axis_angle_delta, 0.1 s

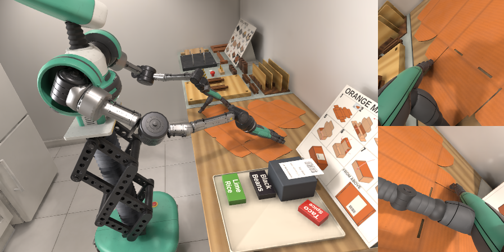R 664 -158 868, -2 0 -100, 98 20 -2, 96, tips 122 1 32, 26 144 96, 6 157 98, -18 145 97, -39 125 83. L 523 168 887, -18 -3 -98, -96 -20 18, 96, tips 17 31 114, 26 -142 99, 2 -155 101, -17 -145 97, -39 -125 83. Base. Camera 374 -978 1549, 1 84 -54, 99 -8 -12

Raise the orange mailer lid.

right position: -4.0 -0.4 0.8; rotation: -0.20 0.96 -0.20 7.6; thumb: 0.0 0.0 0.1; index: 0.3 -0.2 0.4; middle: -0.1 0.5 -0.7; ring: 0.0 0.0 0.0; little: 0.0 0.0 0.1
left position: -2.1 -0.1 -0.4; rotation: -0.16 0.71 -0.69 2.2; thumb: 0.0 0.0 0.0; index: 0.2 -0.4 -0.6; middle: 0.7 -0.1 -0.2; ring: 0.0 0.0 0.0; little: 0.0 0.0 0.0
base: 0.0 0.0 0.0
